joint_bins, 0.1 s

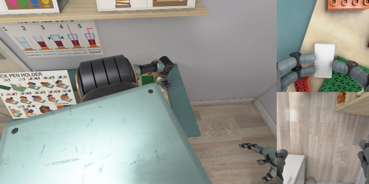R joints 64 -17 2 -6 -67 -67, 623 -43 886, -1 4 -100, 11 99 4, 126, tips 0 -75 146, 12 74 147, -12 74 147. L joints -2 44 79 45 -79 -3, 402 526 841, 2 0 -100, -100 -8 -2, 25, tips 0 23 129, 12 -19 131, -12 -19 131. Torso joints 831. Base. Head 71 55. Camera 78 69 1581, 18 53 -82, 94 -33 0

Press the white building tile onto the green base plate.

128 128 128 128 128 128 255 128 128 128 128 128 128 128 128 128 126 135 122 136 133 158 21 128 128 128 128 128 128 128 128 128 128 128 128 128 128 128
